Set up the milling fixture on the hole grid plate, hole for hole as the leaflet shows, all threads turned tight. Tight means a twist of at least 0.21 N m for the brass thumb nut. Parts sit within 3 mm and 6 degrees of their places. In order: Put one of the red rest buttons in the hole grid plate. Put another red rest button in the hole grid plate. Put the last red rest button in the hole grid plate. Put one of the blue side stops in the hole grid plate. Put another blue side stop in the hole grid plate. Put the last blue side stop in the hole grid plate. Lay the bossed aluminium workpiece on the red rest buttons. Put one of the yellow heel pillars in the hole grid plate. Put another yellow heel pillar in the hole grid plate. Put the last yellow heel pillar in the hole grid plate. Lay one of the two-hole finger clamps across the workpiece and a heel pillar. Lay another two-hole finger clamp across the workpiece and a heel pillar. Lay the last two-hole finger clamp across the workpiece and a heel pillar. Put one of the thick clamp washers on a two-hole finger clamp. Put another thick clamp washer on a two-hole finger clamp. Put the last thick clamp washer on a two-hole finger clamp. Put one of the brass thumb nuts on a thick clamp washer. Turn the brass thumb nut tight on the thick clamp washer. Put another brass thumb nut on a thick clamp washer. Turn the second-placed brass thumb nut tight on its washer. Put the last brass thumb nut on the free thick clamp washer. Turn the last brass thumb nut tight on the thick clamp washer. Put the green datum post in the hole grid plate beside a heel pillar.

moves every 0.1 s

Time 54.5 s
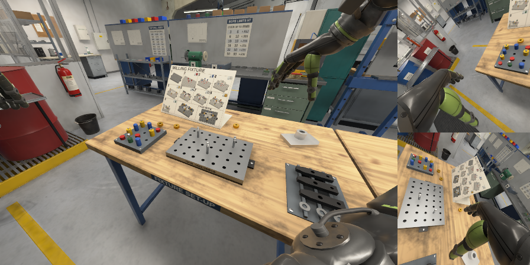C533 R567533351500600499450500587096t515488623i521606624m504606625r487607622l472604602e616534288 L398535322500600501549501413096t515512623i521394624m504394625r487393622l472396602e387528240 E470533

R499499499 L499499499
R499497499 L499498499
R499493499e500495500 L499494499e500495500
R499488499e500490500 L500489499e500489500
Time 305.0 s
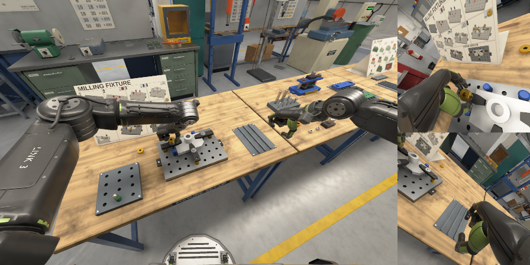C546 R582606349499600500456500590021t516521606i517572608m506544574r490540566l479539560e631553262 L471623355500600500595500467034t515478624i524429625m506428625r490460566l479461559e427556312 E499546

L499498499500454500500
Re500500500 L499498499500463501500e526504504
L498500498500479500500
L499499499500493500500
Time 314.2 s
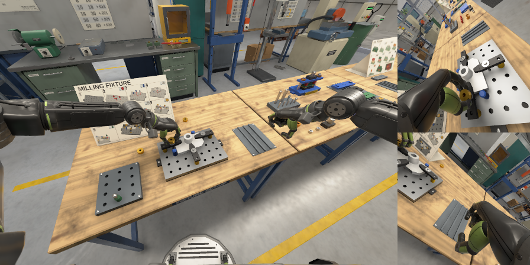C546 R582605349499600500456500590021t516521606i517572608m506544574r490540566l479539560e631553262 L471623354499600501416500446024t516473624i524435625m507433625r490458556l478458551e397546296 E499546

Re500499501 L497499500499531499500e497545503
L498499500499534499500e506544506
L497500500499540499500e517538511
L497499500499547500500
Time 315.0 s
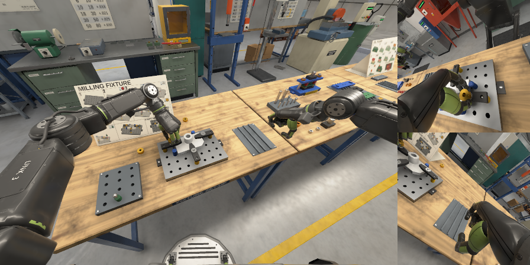C546 R582606349499600500456500590021t516521606i517572608m506544574r490540566l479539560e631553262 L470623355500600501427499569024t516473624i524435625m507433625r490458556l478458551e417567308 E499546

L499498500499528500500
L499498500499512500500
hold
hold
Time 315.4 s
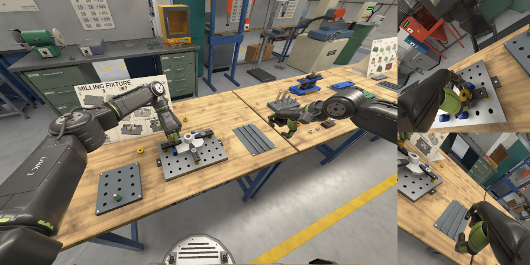C546 R582606349499600500456500590021t516521606i517572608m506544574r490540566l479539560e631553262 L470623355500600500441500581024t516473624i524435625m507432625r490457556l478458551e426566311 E499546

L499499499500500500500
hold
hold
hold
hold
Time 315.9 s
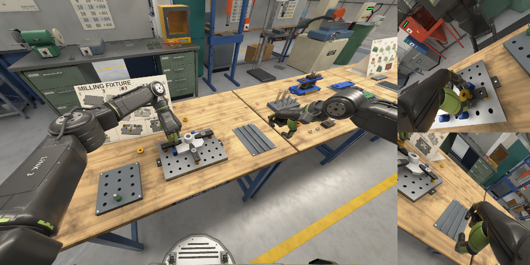C546 R582606349499600500456500590021t516521606i517572608m506544574r490540566l479539560e631553262 L470623355500600501442500581024t515473624i524435625m507432625r490457556l478458551e426566311 E499546

L500499499500496500500t499493498i499503499m500505498
L500498499499491500500t500499500i500501500m500501500
L500498500499481500500t500502500i500498500m500498500
L500499499500471500500t500503500i500496500m500497500
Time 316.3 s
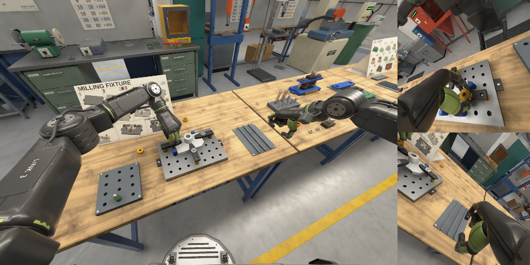C546 R582606349499600500456500590021t516521606i517572608m506544574r490540566l479539560e631553262 L470623355500600501427499568028t516474624i525433625m507430626r490457556l478458551e422567309 E499546

L500499499500459500500t500503500e459501483
L499499498499450500500
L500498497499448500500m500499500
L500498497500449499500e463491477
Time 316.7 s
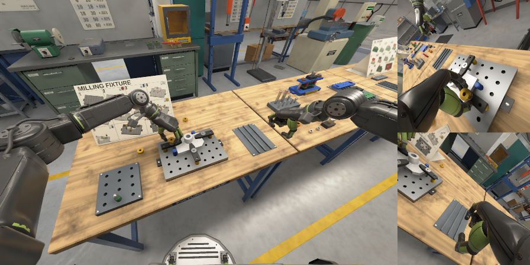C546 R582605349499600500456500590021t516521606i517572608m506544574r490540566l479539560e631553261 L471623354498600500400498503032t515477624i524430625m507429625r490457556l478458551e404567301 E499546

L501499498500454499500i500499500r500501502l500501501e472483481
L500499499500461499500l500502504
L500499499500464499500r500502506l500501503
L500499499500466499500t500501500r500500504l501501505e494483496
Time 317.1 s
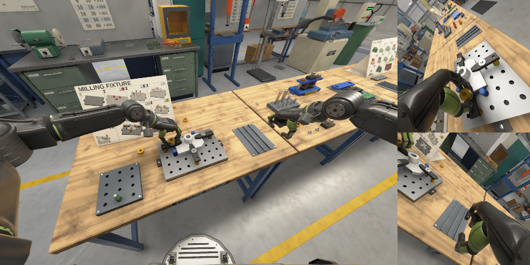C546 R582606349499600500456500590021t516521606i517572608m506544574r490540566l479539560e631553262 L471624354500600500415500447033t515477624i524429625m507428625r490459560l478460554e394560294 E499546

L501499498500468500500m499500500r500501503l501501504e497491499
L500499498500468500500r500500502l501501504
L500499499500466500500r500500502
L500498500501462500500r500500502l500500502
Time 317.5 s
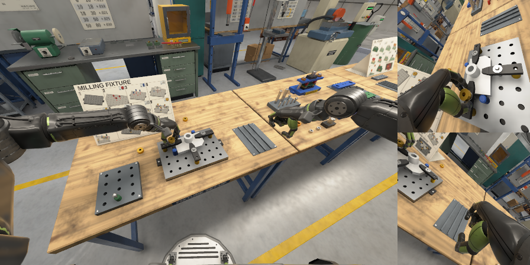C546 R582605349499600500456500590021t516521606i517572608m506544574r490540566l479539560e631553262 L472622354500600499451499413033t515477624i524429625m506428625r490459563l479461558e394557294 E499546

L500499500501459500500i499499500r500500502
L500499501501454501500r500500502
L500499500500449501500
L501499500500447501500r500501501
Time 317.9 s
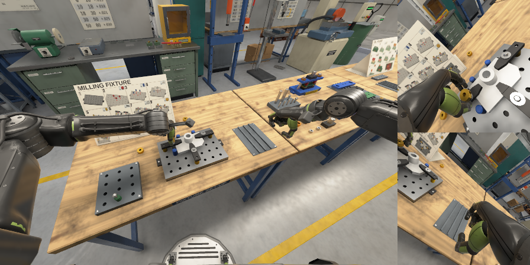C546 R582605349499600500456500590021t516521606i517572608m506544574r490540566l479539560e631553262 L472622355501600500521500402034t515478624i523428625m506428625r490459565l478461559e403560301 E499546

L500500500500447501500e543509523
L499500499500447501500
L499500499500447501500e546501518
L499501498499447501500e546484516
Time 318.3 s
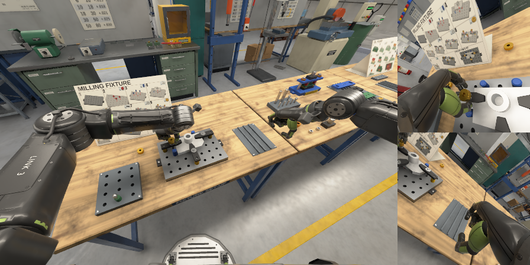C546 R582606349499600500456500590021t516521606i517572608m506544574r490540566l479539560e631553262 L472623355501600500585500447034t515478624i523428625m506428625r490460566l478461559e421563309 E499546

L499498498500448501500e545479513
L498497498500453501500e537485508
Re500498500 L498498499500461500500e530488505
L499499499500477500500
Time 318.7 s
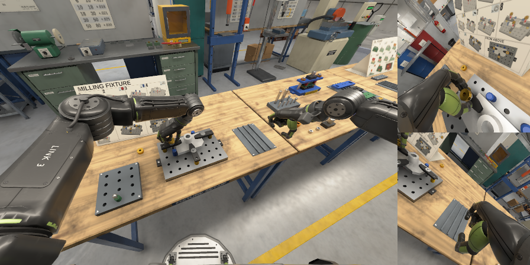C546 R582606349499600500456500590021t516521606i517572608m506544574r490540566l479539560e631553261 L471623355500600500600500509034t515478624i523428625m506428625r490460566l478461559e436556313 E499546

hold
hold
hold
hold
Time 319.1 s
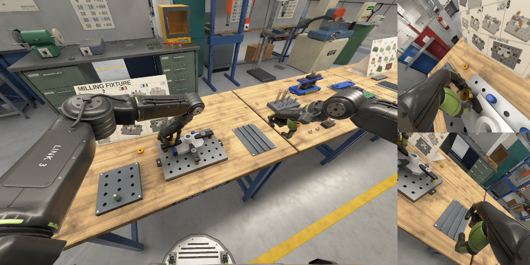C546 R582606349499600500456500590021t516521606i517572608m506544574r490540566l479539560e631553262 L471623355500600500599500512034t515478624i523428625m506428625r490460566l478461559e438556313 E499546

L499499499500503499500t500496500i500504500m500505500
L499499500500507499500
L499499499500517500500i500504500m500505500e494492499
L499499499500528500500t500497500i500504500m500500499
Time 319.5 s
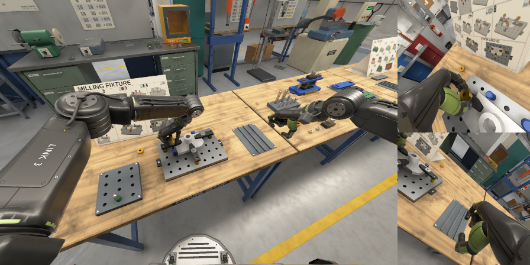C546 R582606349499600500456500590021t516521606i517572608m506544574r490540566l479539560e631553261 L471623355500600500600500492027t516474624i523432625m506432626r490460566l478461559e436554313 E499546

L499499499500540500500t499501500i500499500m500501499
L500499499500549500500t500496499i500501499m500504498e471486493
L499499498500552500500t500490498i500504499m500507499r500500497l501500497
L499499498500552499500t501486497i499506499m500508498e463486487
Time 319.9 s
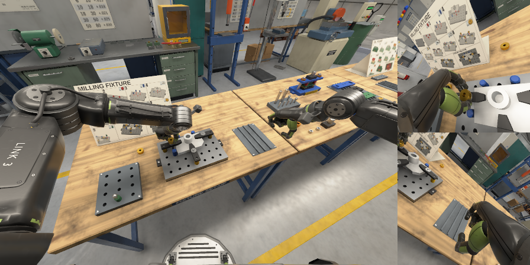C546 R582606349499600500456500590021t516521606i517572608m506544574r490540566l479539560e631553262 L471623355500600500568500427025t516474624i524434625m506433625r490460564l479461558e423549310 E499546

L499499498499552499500t500487497r500500497
L499499498499552500500t500486497i499505499m500508498r500500497l501499498
L499499499500552499500l501499498e462495479
L498499499500551499500i500506499r500500497l500499498
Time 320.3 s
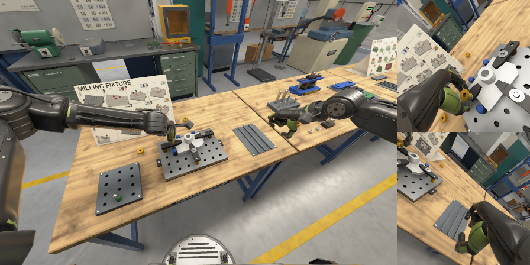C546 R582606349499600500456500590021t516521606i517572608m506544574r490540566l479539560e631553262 L472623354500600500495500400024t516473624i523434625m506434626r490460561l479460555e407544302 E499546

L498499498500545499500r500500497l500500498
L498500499499538499500e489489490
L498500499499534499500t499487496i499506498r500499497l500499498
L499500499500529499500e502487498
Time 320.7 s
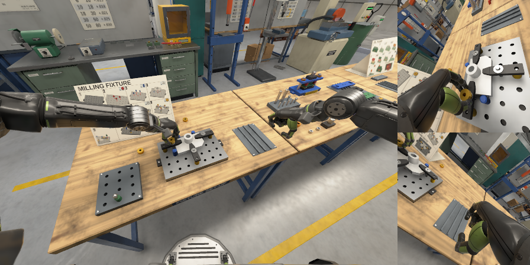C546 R582606349499600500456500590021t516521606i517572608m506544574r490540566l479539560e631553262 L471623354500600500441500419024t517473624i524434625m506433626r490460558l478459553e400541297 E499546

L498500499500524499500e501498500
L498499500500523500500t498489497i499504499m501507498r500499499l500499498e493517499
L499499500499523500500t498491498i499503499m501505498e490530499
L498500499499525500500r500499499e492538500
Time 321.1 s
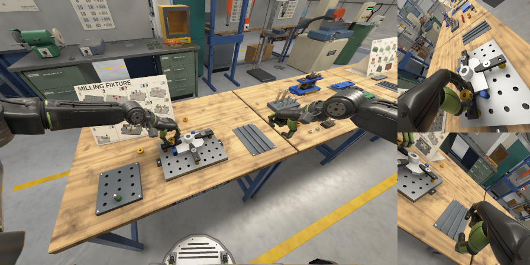C546 R582606349499600500456500590021t516521606i517572608m506544574r490540566l479539560e631553262 L471623354500600499417499444025t516474624i523434625m506433626r490459557l478458551e397545296 E499546

L498500499500531500500t498489497m500506498r500498499e495545501
L498499499500535499500t498490497m500506498e503545503
L498500499500539499500t499489497i500505499e514539509
L498500499500546500500t499488497m500508498
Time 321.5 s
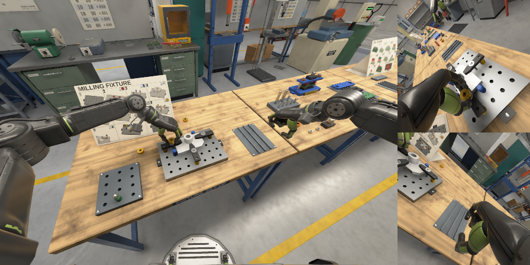C546 R582606349499600500456500590021t516521606i517572608m506544574r490540566l479539560e631553262 L471623354500600500400500497024t516473624i524434625m506433626r490457556l478458550e399563298 E499546

L498500499501551500500t499487497i499506499
L498500500501553500500
L499499500500550500500t499489497i499505499e553499525
L499499499500543501500t499488497i499506498m500509497
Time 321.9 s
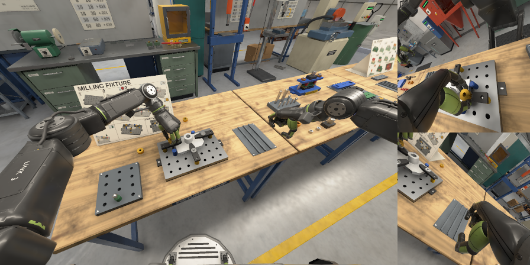C546 R582606349499600500456500590021t516521606i517572608m506544574r490540566l479539560e631553261 L471623354501600500425501566024t516473624i524434625m506433626r490457556l478458550e417567308 E499546

L499499499500531501500e540493515
L499499499500516501500
Li499505499m500507497
Lt499489497i499504499m500506498
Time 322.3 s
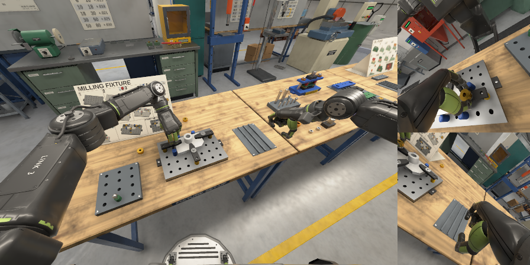C546 R582606349499600500456500590021t516521606i517572608m506544574r490540566l479539560e631553261 L471623354501600499441501581024t516473624i524434625m507433626r490457556l478458550e426565311 E499546

Lt499491497i499503499m500505498
Lt499491498
Lt500493499i500502500m500505499
L499499499501497500500t500497500i500501500m500502500
L498499499501493500500t500501500i500499500m500499500
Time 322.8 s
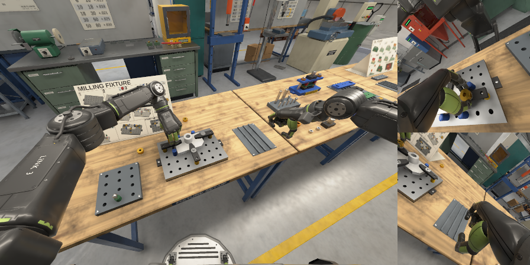C546 R582606349499600500456500590021t516521606i517572608m506544574r490540566l479539560e631553261 L470623354500600500438500579026t516474624i524434625m507432626r490457556l478458550e426565311 E499546

L498499499500484500500t500503500i500497500m500497500
L499500499500473501500t500504500i500497500m500497500
L499500498500461500500m500498500
L499499498501452500500t500501500e452498477
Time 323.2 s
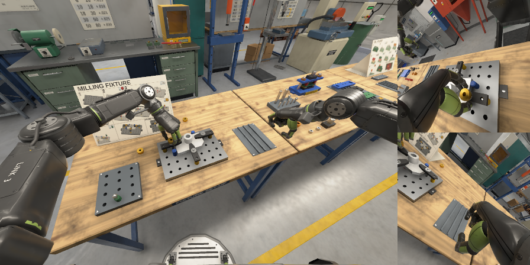C546 R582606349499600500456500590021t516521606i517572608m506544574r490540566l479539560e631553261 L470624354499600500409499541033t515477624i524430625m507429626r490457556l478458550e413566306 E499546

L499498498501449500500i500499500m500499499r500501504l500501503
L500498498501450499500e462489476
L501499498501456499500l500501503e473482482
L501499499501462500500r499500503l500500503
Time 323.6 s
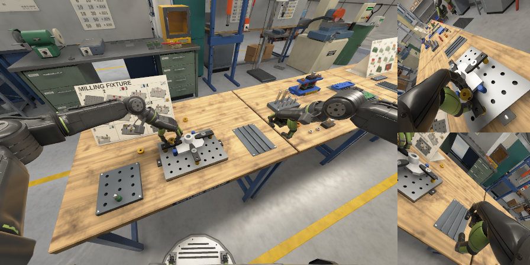C546 R582606349499600500456500590021t516521606i517572608m506544574r490540566l479539560e631553262 L471623354499600500404499472033t515477624i524430625m507428625r490458560l478459554e397561297 E499546

L500500499500466500500i500499500r499499503l501502505
L500498499500468499500r500499503
L500499498500469500500t500501500r500500502
L500499498500469500500l500500502e500496500
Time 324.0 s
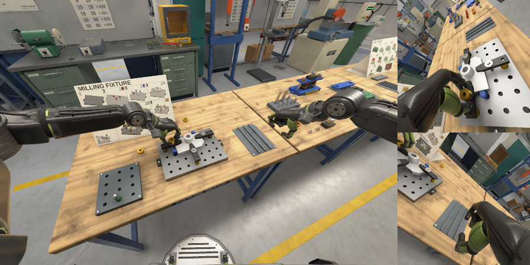C546 R582606349499600500456500590021t516521606i517572608m506544574r490540566l479539560e631553262 L471623354499600500428499431034t515477624i524429625m507428625r490458563l479461558e394553295 E499546

L500499499501469500500r500501501
L500499499501465500500r500501501
L501499500501462500500
L500498500501458500500r500501501
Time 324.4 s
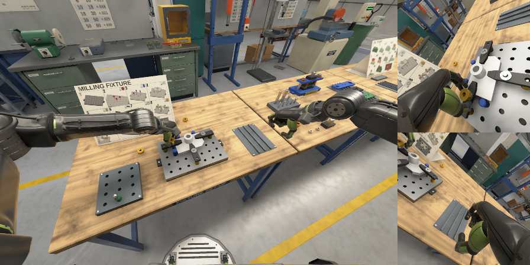C546 R582606349499600500456500590021t516521606i517572608m506544574r490540566l479539560e631553262 L472623354500600500474500403034t515478624i524429625m507428625r490459564l478461559e396556296 E499546

L500499500500453500500e527505520
L500499500500449500500r500501501
L499499500501447501500r500501501e541505524
L499499500500447501500
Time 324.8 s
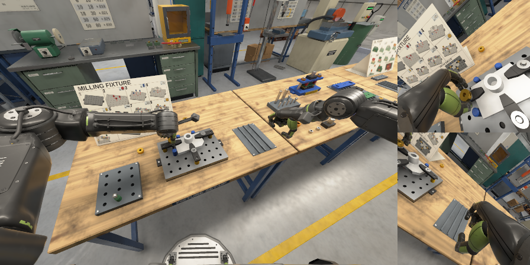C546 R582605349499600500456500590021t516521606i517572608m506544574r490540566l479539560e631553262 L472623355501600501549500413034t515478624i524429625m507428625r490460565l478461559e410558305 E499546

L499499500500446501500r500500501
L499500499500447501500e546505516
L499500498499447501500e547489514
L498499499500450500500e540489510
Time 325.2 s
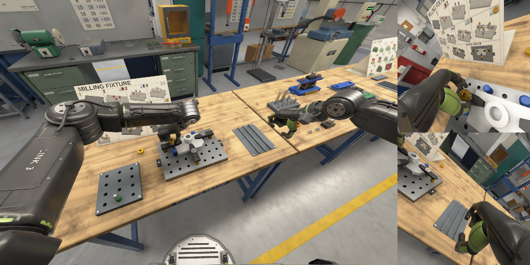C546 R582606349499600500456500590021t516521606i517572608m506544574r490540566l479539560e631553261 L471624355500600501597500475034t515478624i524429625m507428625r490460566l478461559e428559312 E499546

Re500502500 L498499498500457500500e532493506
L499497498500469500500e524493504
L499498499500485500500
hold
